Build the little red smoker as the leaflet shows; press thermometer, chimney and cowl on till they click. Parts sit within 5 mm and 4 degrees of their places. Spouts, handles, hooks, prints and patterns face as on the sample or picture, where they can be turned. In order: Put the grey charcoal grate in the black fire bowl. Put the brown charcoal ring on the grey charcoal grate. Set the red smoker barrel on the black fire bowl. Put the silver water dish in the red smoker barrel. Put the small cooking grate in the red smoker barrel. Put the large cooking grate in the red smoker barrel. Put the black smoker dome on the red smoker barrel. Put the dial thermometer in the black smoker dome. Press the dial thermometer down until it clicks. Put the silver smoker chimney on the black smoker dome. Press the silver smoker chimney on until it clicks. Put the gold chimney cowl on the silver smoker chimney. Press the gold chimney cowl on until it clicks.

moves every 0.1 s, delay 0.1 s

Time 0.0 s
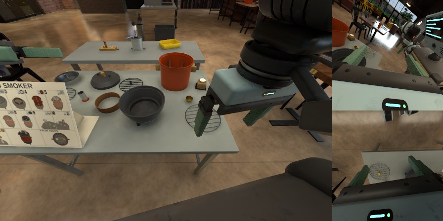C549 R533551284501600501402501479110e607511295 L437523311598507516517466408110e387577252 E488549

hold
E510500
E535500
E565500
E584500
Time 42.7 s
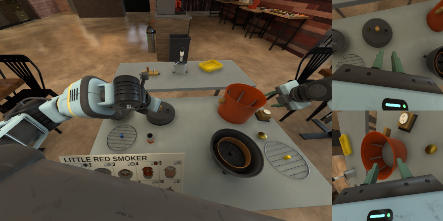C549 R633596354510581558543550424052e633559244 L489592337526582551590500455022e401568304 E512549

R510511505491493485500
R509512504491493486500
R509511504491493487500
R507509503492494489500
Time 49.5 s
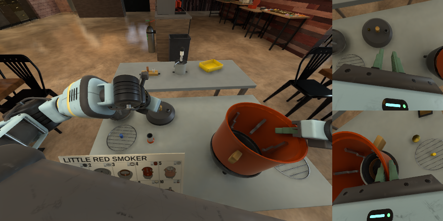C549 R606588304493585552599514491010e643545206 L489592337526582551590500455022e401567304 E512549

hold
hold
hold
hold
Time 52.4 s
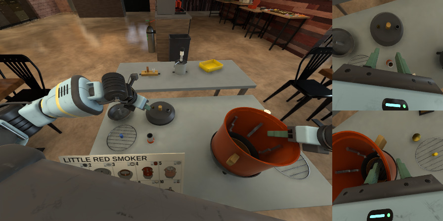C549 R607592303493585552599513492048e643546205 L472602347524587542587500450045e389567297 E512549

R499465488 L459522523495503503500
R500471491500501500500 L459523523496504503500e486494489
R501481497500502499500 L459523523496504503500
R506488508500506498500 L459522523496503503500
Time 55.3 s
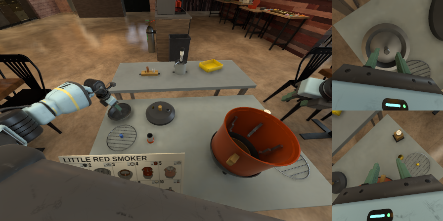C549 R621571326525582552589501455048e640547231 L420639378516597520578500438045e387570295 E512549

L501518503501500500500
L500512502
L500506501
hold
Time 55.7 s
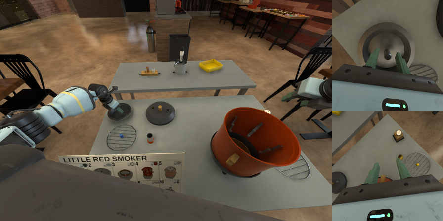C549 R621571326525582552589501455048e640547231 L420646379516596521578500438045e391573296 E512549

hold
L500500500
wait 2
L500500500500500500460
L500500500500500500460
L500500500500500500460
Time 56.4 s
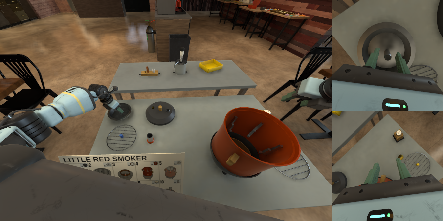C549 R621571326525582552589501455048e640547231 L420646379516596521578500438043e391574296 E512549

L500500500500500500472
hold
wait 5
L501495500
L503486499500499500500
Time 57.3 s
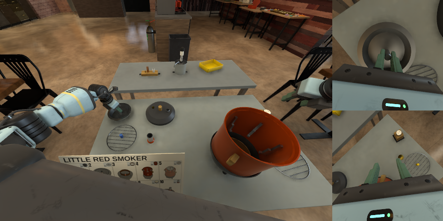C549 R621571326525582552589501455048e640547231 L420646379516596521578500438017e391574296 E512549

R501500500 L508475498500496500500
L516468494500493500500
L525465491500491500500
L533465489500489500500
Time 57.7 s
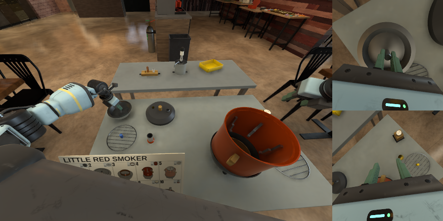C549 R621571326525582552589501455048e640547231 L424637378515597521582500442017e388570295 E512549

L537466487500488500500
L539469485500489499500e504490507
L541472484500489499500
L543475484500488500500
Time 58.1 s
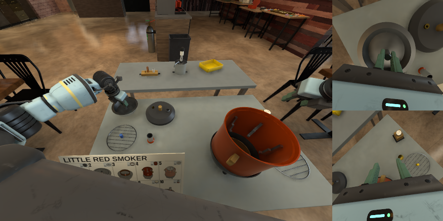C549 R621571326525582552589501455048e640547231 L439623372511597524590500457017e388566296 E512549

L542480484500488500500
R500500500 L541482486500490499500
L533488488500492500500
L524492491500494500500
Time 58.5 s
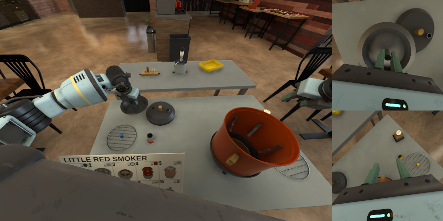C549 R621572327525582551589501455048e640547231 L457614365507596525596500473017e394566301 E512549

L514496494500496500500
L506498497
hold
hold
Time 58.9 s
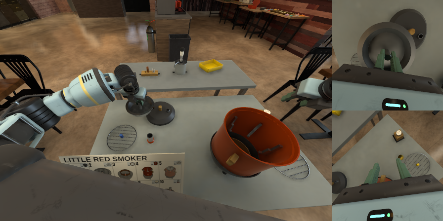C549 R621572327525582552589501455048e640547231 L464613363505596526598501479017e399566304 E512549

hold
B499499495
B494497482
B487494464
L501497498500500500500 B482491449
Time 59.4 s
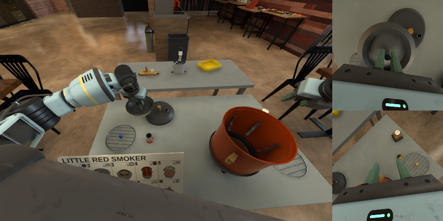C549 R621572326526582551589500455048e640547230 L464613362505596526598500479017e399566303 E512549

B479490441
B479490442
B482491450
B487494464
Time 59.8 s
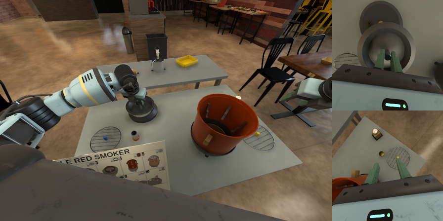C549 R621572327525582552589501455048e640547231 L464612363505597526598500479017e398566304 E512549

L499500501 B494497482
hold
hold
hold
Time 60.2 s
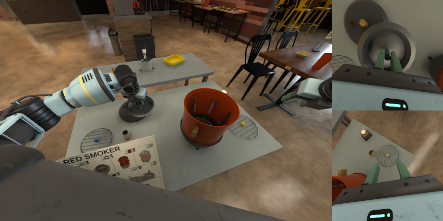C549 R621571327525582552589501455048e640547231 L464612363505596526598500479017e399566304 E512549

hold
hold
hold
hold
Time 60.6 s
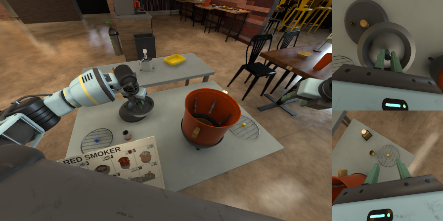C549 R621572327525582552589501455048e640547231 L464613363505596526598500479017e399566304 E512549

L505489498500502500500
L511478496500505500500
L518466494500507500500
L523459492500509500500
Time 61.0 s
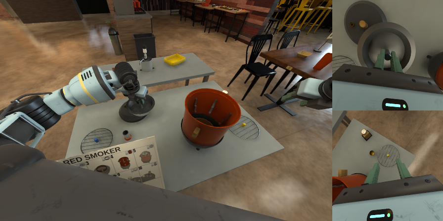C549 R621572327525582552589501455048e640547231 L466608362506597525597500475017e400565305 E512549

L527455491500511500500
L530454490500511500500
L532456489500511500500
L534457488500511499500
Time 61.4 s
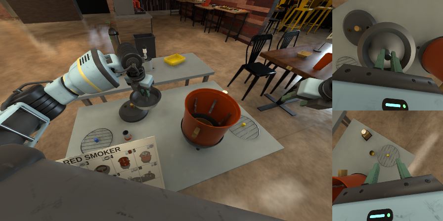C549 R621572327525582552589501455048e640547231 L477590358510597524592500461017e407558310 E512549

L535460487500512499500
L538461487500512500500
L542464486500512500500e532473509
L544468485500512500500e532469507
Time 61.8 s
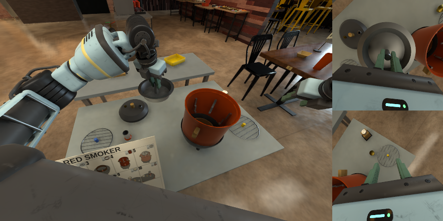C549 R621572327526582552589501455048e640547231 L493573353514597522584500446017e419550315 E512549

L545474484501512500500e535475505
L548479483500512500500e540483503
L550485482500513499500e542488501
L551492482500513499500e541491498
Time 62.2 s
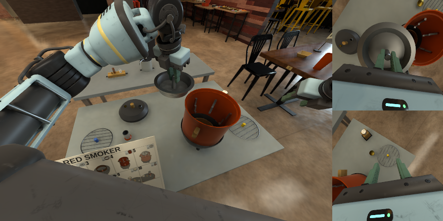C549 R621571326526582552589501455048e640547231 L513561346517597519573500431017e435539317 E512549

L551500482500513500500
L550507482500513500500
L547515483500512499500
L542518485501511499500
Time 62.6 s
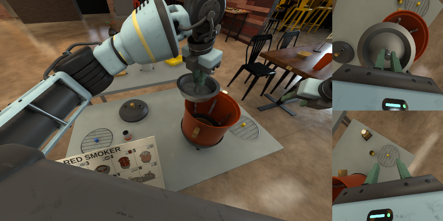C549 R621572327525582552589501455048e640547231 L535562338521597514558500418017e453537315 E512549

L532518488501509500500
L522515491500507500500
L512509495500504500500
L507504498500502499500
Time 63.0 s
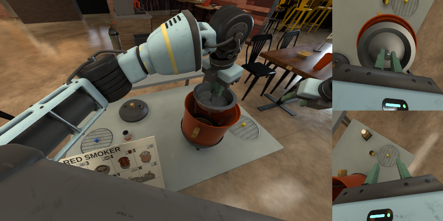C549 R621572327525582552589501455048e640547231 L549569333523597512546500411017e464539312 E512549

hold
L501500499
hold
hold
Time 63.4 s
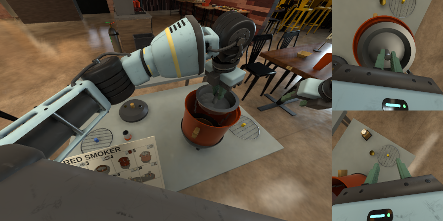C549 R621572327525582552589501455048e640547231 L551571332524597512544500410017e466540312 E512549

hold
L497509501
L495520502500500501500
L496532502
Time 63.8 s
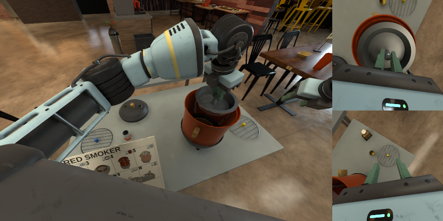C549 R621572327525582552589501455048e640547231 L551574332523597512544500410017e465541312 E512549

L499538501
L500543500
L500543499
L499537499
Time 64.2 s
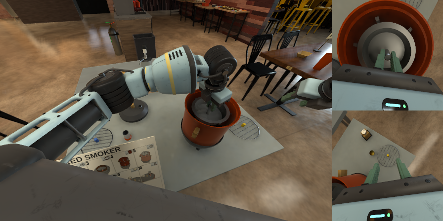C549 R621572327525582552589501455048e640547231 L550591333523597512544500410017e463550312 E512549

L499529500
L499518500
L500509500
L500503500
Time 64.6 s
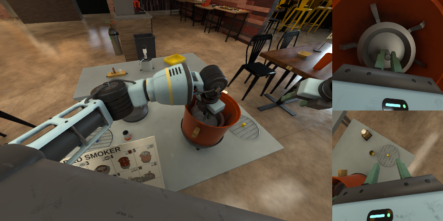C549 R621572327525582552589501455048e640547231 L550602333523597511544500410017e462557312 E512549

hold
hold
hold
L500507499
L500516499500500499500
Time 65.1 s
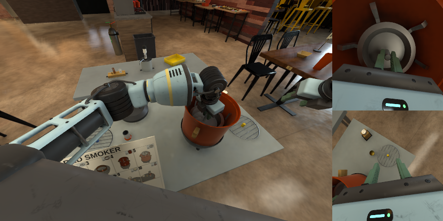C549 R621572327525582552589501455048e640547231 L550603333523597511544500410017e462558311 E512549

L499519500
L500514501
L500512500
L500510499
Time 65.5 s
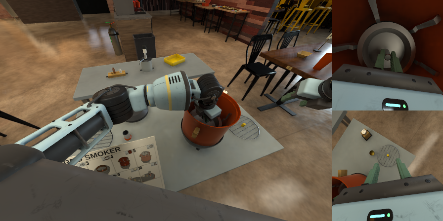C549 R621572327525582552589501455048e640547231 L550610333523597511544500410017e461561311 E512549

L500506499
L500503500
L500502499
hold
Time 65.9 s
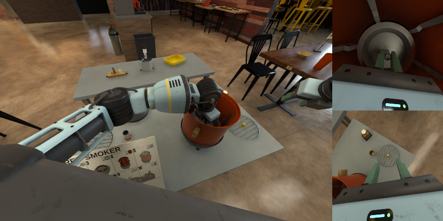C549 R621572327525582552589501455048e640547231 L550613333523596512544500410017e462563310 E512549

hold
L500503500499500500529
hold
hold
hold
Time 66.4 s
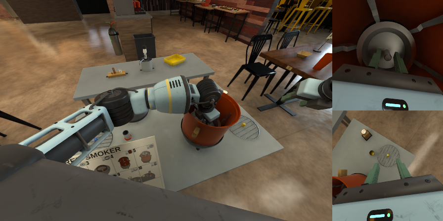C549 R621572327525582552589501455048e640547231 L550614333523597511544500410042e462563310 E512549

hold
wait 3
L500494500
L500483500
L500469500
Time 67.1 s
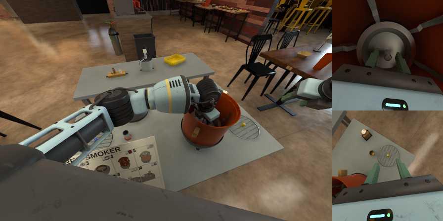C549 R621572327525582552589501455048e640547231 L550613332523597511544500410046e462563310 E512549

L500457500
L500449500
L500445500
L497448499500499500500
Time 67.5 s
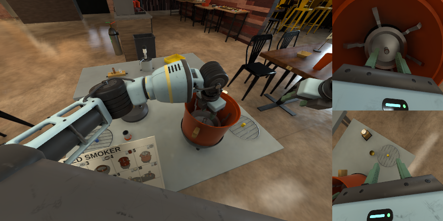C549 R621572327525582552589501455048e640547231 L550596333524597511544500410046e462554312 E512549

L491456500500497500500
L479467500500493500500
L464478500500487500500
L452487499500483500500
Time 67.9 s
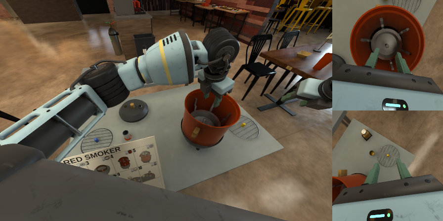C549 R621572327525582552589501455048e640547231 L545577332523596513549500413046e459544314 E512549

L446494499499482500500e455506507
L444502498499481501500
L444508498500481501500
L444513498500481500500
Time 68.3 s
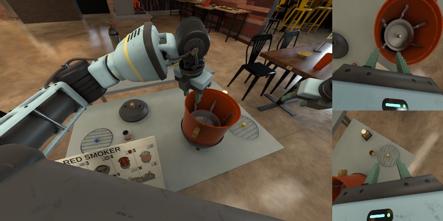C549 R621572326525582552589501455048e640547231 L524573332519596518570500428046e440545317 E512549

L445518498499481500500
L446521498499481501500
L448523498500482501500
L449525498500482501500
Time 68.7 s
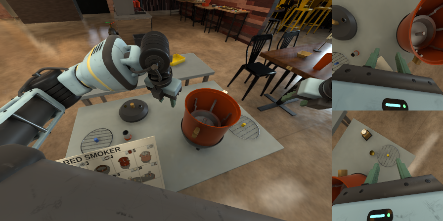C549 R621571327525582552589501455048e640547231 L500580331514596523587499451046e419551314 E512549

L450527498499482500500
L450528498500482500500
L451529498500482501500
L452530498500482501500
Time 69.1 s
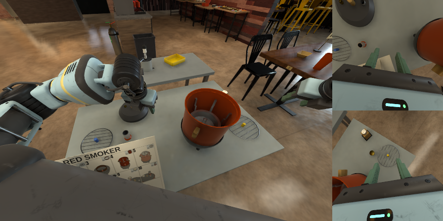C549 R621571327525582552589501455048e640547231 L478592330507596526597499476046e400557307 E512549

L452530498500482500500
L452531498500483500500
L453531497500483501500e466500470
L453531497500482501500
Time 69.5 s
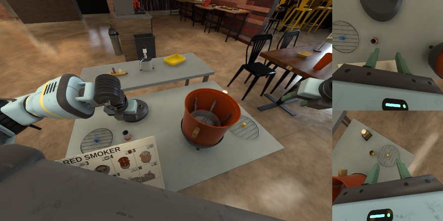C549 R621571327525582552589501455048e640547231 L457605329500596527600499503046e383561294 E512549

L453530497500482500500
L452531497500482500500
L452530497500482500500
L451529497500482500500
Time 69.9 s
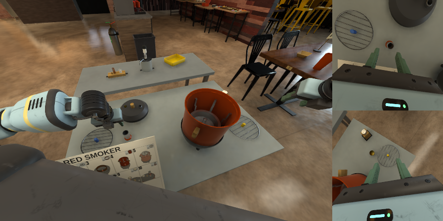C549 R621572327525582552589501455048e640547231 L436618328493596525596500529046e371560281 E512549

L450528497500482501500
L451526497500482501500
L451524497500483500500
L456519497500485500500
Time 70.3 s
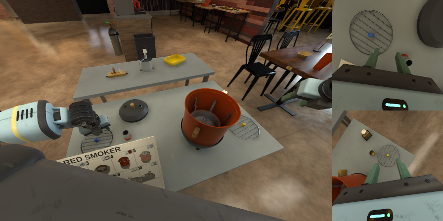C549 R621572327525582552589501455048e640547231 L415631327485596522584500554046e363557270 E512549

L465513498500487500500
L477508499500491500500
L487505499500495500500
L494502499
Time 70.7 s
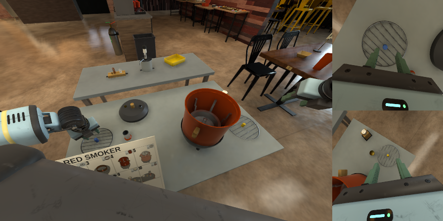C549 R621572327525582552589501455048e640547231 L400637326482597519572500569046e360553265 E512549

L497501500500499501500
hold
hold
hold
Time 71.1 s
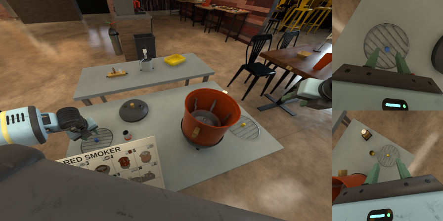C549 R621572327525582552589501455048e640547231 L398638326481596519571501571046e360553264 E512549

hold
L500509501501500500500
L499519501
L499524501
L499524502501500500500
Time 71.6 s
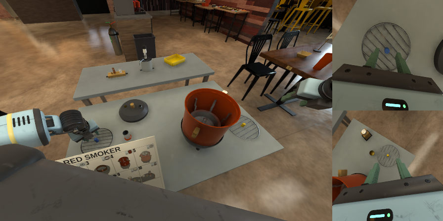C549 R621572327525582552589501455048e640547231 L397643326481596519571500571046e361555265 E512549

L499521501e504507506
L499517501
L499510502
L499506500
